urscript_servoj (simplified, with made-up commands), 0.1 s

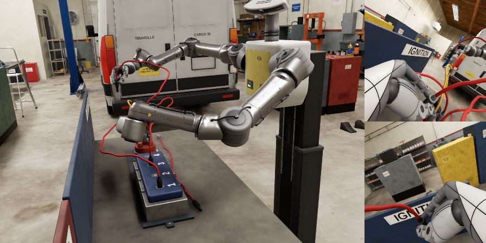R joints 62 86 -68 108 64 -18 101, 732 -337 356, 30 77 -56, 93 -37 0, 4, tips 16 36 134, 17 64 136, 7 48 68, -11 47 60. L joints 55 35 -37 71 126 -61 0, 687 20 226, -55 -74 -38, -76 64 -14, 3, tips 16 -36 134, 22 -63 135, 7 -49 67, -12 -47 60. Torso joints 829. Base. Camera 809 1255 604, -24 -93 -29, -96 26 -5
right: servoj([1.0878, 1.5033, -1.1820, 1.8900, 1.1120, -0.3117, 1.7613])
right: rq_move(246)
right: set_thumb([0.016, 0.036, 0.134])
right: set_index([0.017, 0.064, 0.136])
right: set_middle([0.007, 0.048, 0.068])
right: set_ring([-0.011, 0.047, 0.060])
left: servoj([0.9561, 0.6037, -0.6500, 1.2464, 2.1952, -1.0572, 0.0060])
left: rq_move(247)
left: set_thumb([0.016, -0.036, 0.134])
left: set_index([0.022, -0.063, 0.135])
left: set_middle([0.007, -0.049, 0.067])
left: set_ring([-0.012, -0.047, 0.060])
set_torso([0.829])
set_base([0.000, 0.000, 0.0000])

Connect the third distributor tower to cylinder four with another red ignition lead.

right: servoj([1.0168, 1.5075, -1.1200, 1.9283, 0.9595, -0.3457, 1.9075])
right: rq_move(255)
right: set_thumb([0.021, 0.055, 0.128])
right: set_index([0.020, 0.045, 0.129])
left: servoj([0.9466, 0.5423, -0.6744, 1.2356, 2.1561, -1.0129, -0.0048])
left: rq_move(255)
left: set_thumb([0.015, -0.074, 0.116])
left: set_index([0.023, -0.031, 0.118])
set_base([0.000, 0.000, 0.0003])
